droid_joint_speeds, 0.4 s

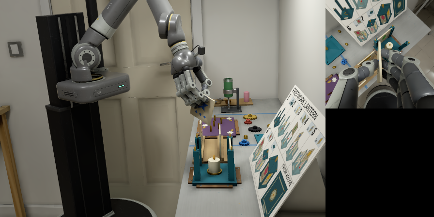R joints -58 39 -70 113 54 38 42, 678 3 231, 50 -9 -86, -17 -99 0, 0, tips 0 -13 175, 30 9 178, 0 9 178, -30 10 178. Torso joints 762. Base. Camera 1419 -973 568, -66 70 -28, 74 67 -7

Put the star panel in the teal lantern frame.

[0.68, -0.38, 0.62, 0.06, 0.55, -0.08, -1.41, 1.00, 0.000, 0.000, 0.000, 0.000, 0.000, 0.000, 0.000, 0.000, 0.000, 0.000, 0.000, 0.000, -0.002, 0.000, 0.000, 0.000]
